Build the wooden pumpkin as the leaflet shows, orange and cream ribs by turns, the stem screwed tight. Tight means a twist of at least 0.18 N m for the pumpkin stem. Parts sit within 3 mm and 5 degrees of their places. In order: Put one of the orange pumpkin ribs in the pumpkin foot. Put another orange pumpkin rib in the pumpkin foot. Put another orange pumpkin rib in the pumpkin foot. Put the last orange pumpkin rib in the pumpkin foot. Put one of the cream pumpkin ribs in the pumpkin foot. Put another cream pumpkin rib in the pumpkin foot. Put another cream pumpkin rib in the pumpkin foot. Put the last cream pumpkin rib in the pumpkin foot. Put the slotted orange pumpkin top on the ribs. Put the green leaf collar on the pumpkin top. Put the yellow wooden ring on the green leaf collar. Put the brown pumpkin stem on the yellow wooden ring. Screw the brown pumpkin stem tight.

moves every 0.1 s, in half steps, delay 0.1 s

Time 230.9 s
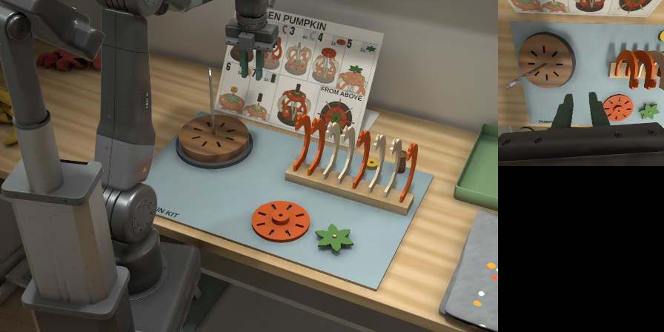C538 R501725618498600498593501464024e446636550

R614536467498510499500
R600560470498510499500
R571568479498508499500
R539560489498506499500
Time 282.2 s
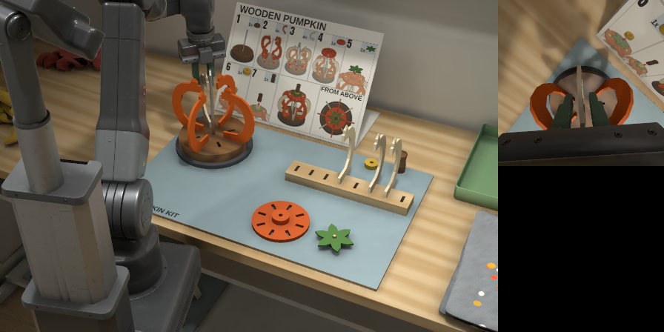C538 R466750653500600500595500531025e439646577

R509432492500506500500
R520412486499514502500
R550414467499520502500
R586432447499524502500
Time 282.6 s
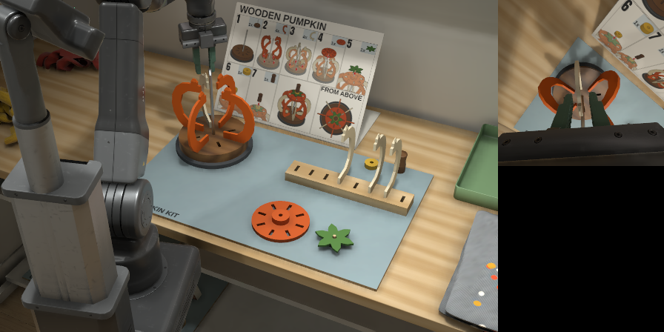C538 R468737652499600500596500527025e440643571

R607454434497526500500
R613468431498528499500
R613478431498528499500
R611482430497526500500
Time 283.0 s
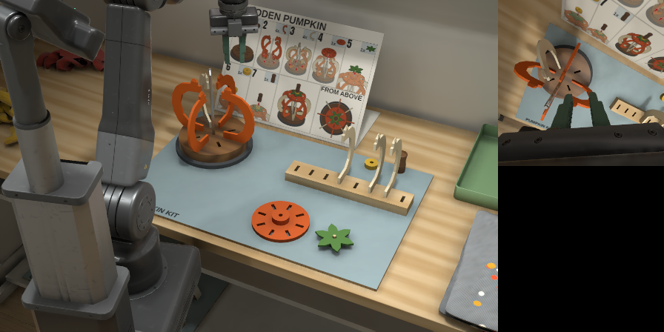C538 R490726639499600499600501507025e446640563

R611492427497526500500
R610502426496526499500
R610506426497526497500
R610510426498528499500
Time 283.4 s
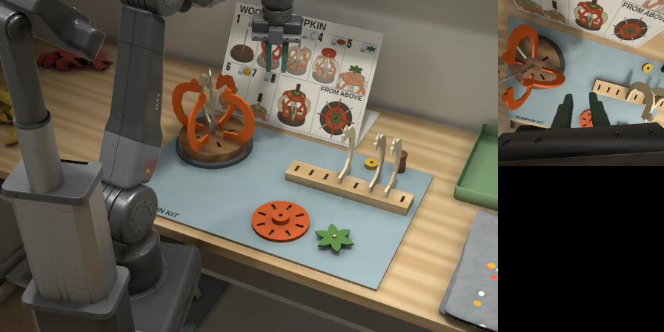C538 R515724624498600498599502487025e455640559

R610514426498528499500
R610520429497526497500
R600538433496524499500
R588556441498522499500
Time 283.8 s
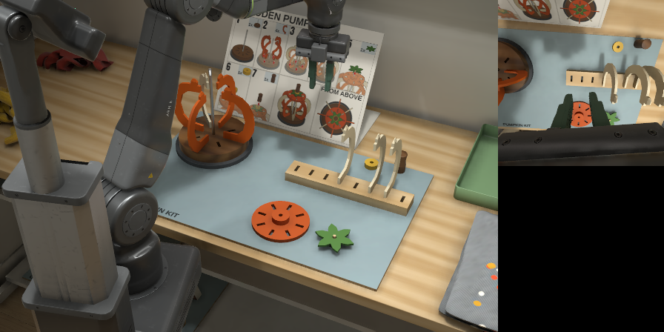C538 R539727608498600497594501467025e467643558

R560562459498516499500
R527554478498508499500
R507532492
R500510497
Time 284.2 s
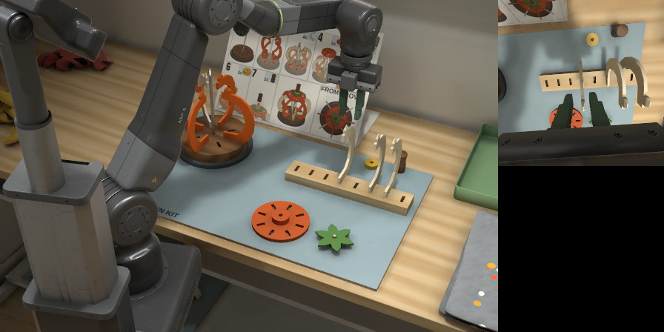C538 R553740599497600496590501455025e478649560

hold
hold
R497498500
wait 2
R494498500
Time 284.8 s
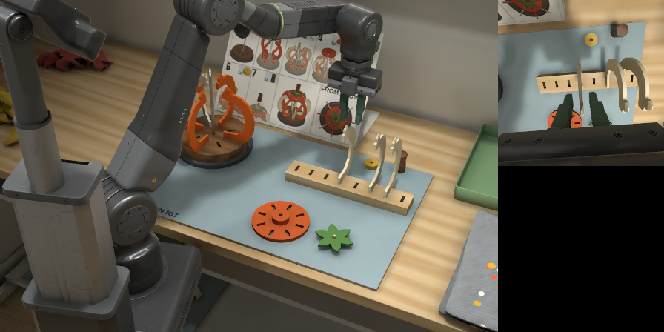C538 R554741598498600496590500456025e479649560

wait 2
R498498499
hold
R498504499
R497516497
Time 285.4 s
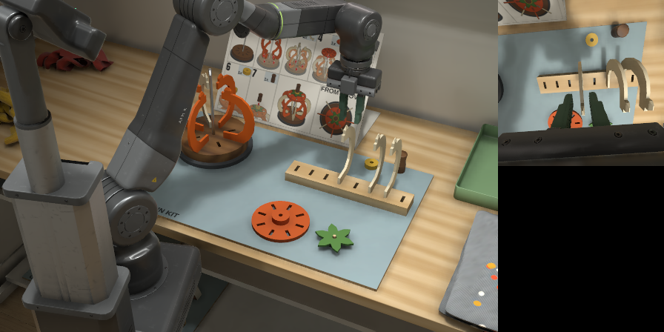C538 R553741599498600496590500456025e479649560

R497532497
R498546496
R498548496
R498538496
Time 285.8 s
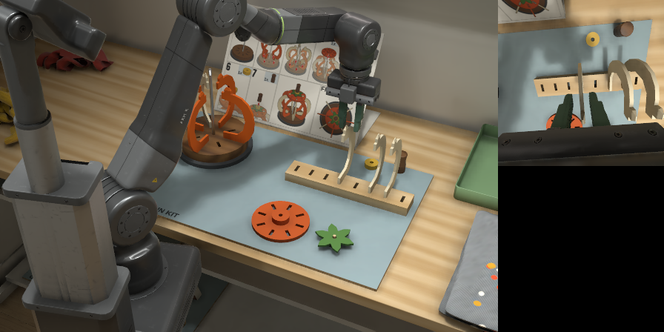C538 R553748598497600496590500456025e480651561

R497522497498502499476
R497508497
hold
R498498499
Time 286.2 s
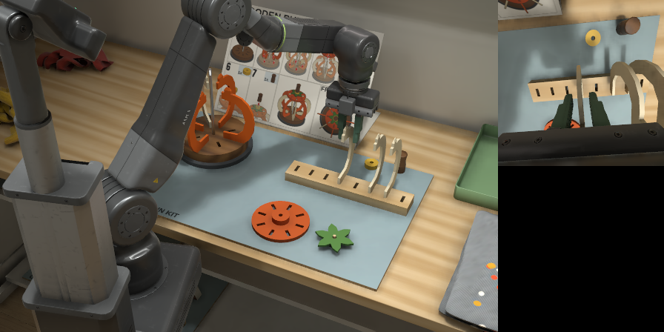C538 R553754598498600495589500455016e482652563

hold
hold
R498492499
R499474502
R497450500500494500500
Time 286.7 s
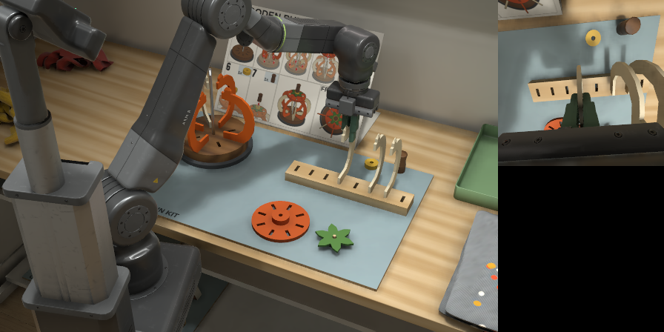C538 R553754598498600495589500455006e482652563

R492432501503482500500
R477422502503468500500
R452416503502454501500
R429416505502446501500
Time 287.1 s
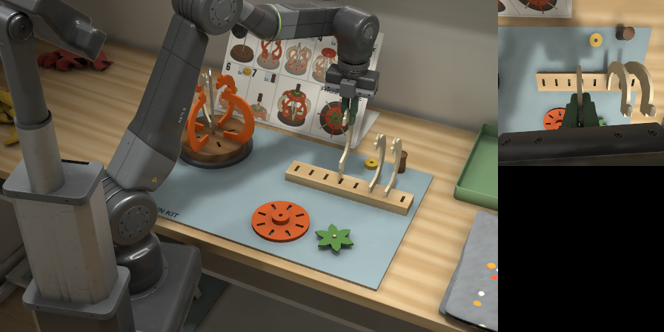C538 R551741599498600496594500467006e477648559

R414422507503444503500
R407430509502446504500
R403436511500446503500
R399442513502446501500
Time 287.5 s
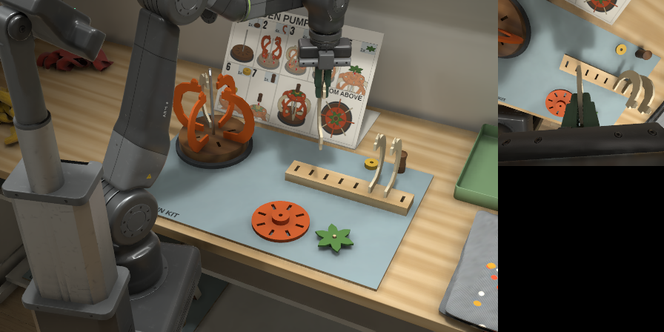C538 R534724600498600497600502508006e462639552

R398446514502446501500
R396450516503446503500
R395456517503446503500
R392460520502446501500
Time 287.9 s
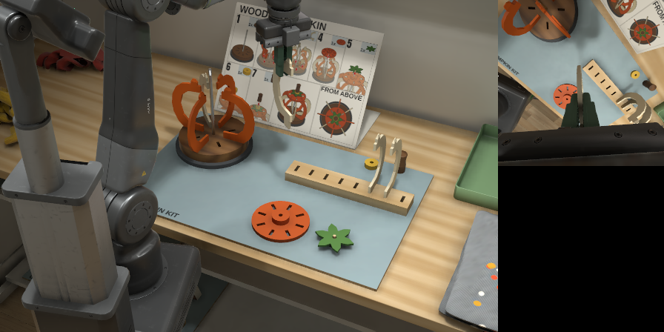C538 R512712604499600497588502548006e447634543

R392464523502446501500
R392470523502446501500
R391476525502446501500
R391482527502444501500
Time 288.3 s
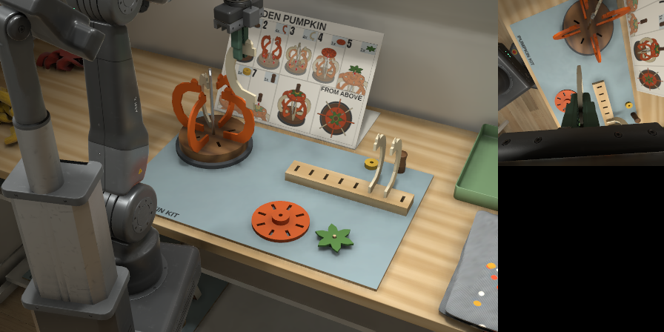C538 R488704609500600498560502580006e437632534

R392488530502442504500
R392498533502442504500
R395510536502442501500
R405530539503444500500
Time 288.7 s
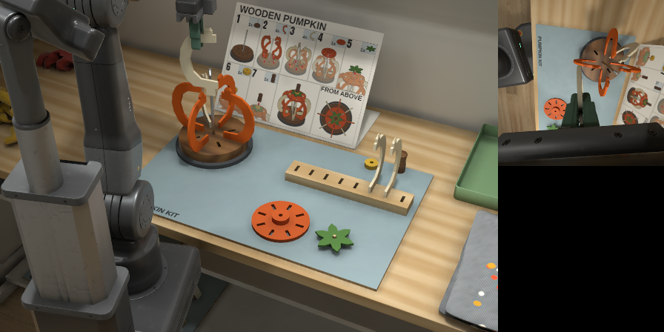C538 R465702615500600499521501598006e433631530

R425560544502448501500
R453588544502456501500
R489610540502466501500
R513616530502476501500
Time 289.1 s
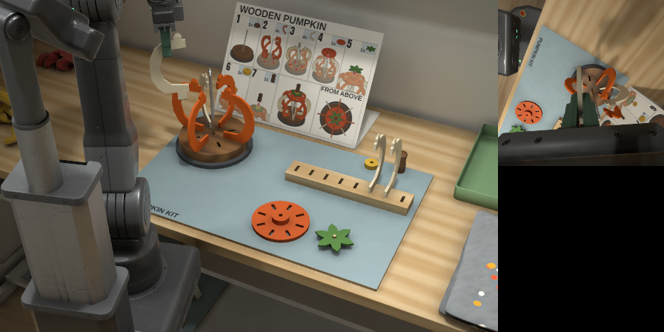C538 R448714624500600499481501598006e432632536

R528614522502486501500
R529596515
R522568508501498498500
R511540502
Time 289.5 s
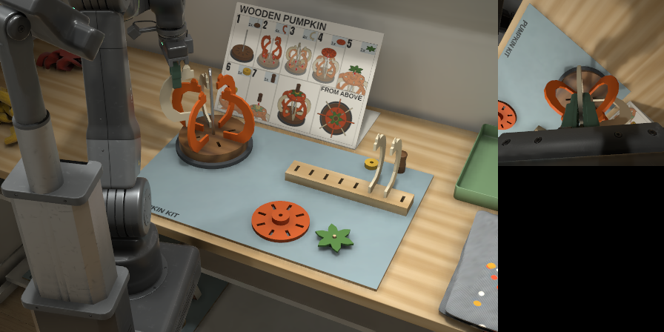C538 R452738629499600500469500595006e433635551

R504518498
hold
R501498498
hold
